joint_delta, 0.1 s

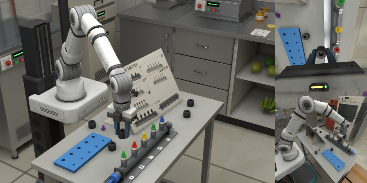R joints 28 32 92 0 57 -120, 564 -264 132, -1 0 -100, 100 4 -1, 34. Torso joints 495. Camera 1303 -1326 987, -47 75 -46, 85 53 -1

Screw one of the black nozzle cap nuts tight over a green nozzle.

R521556380503565282490
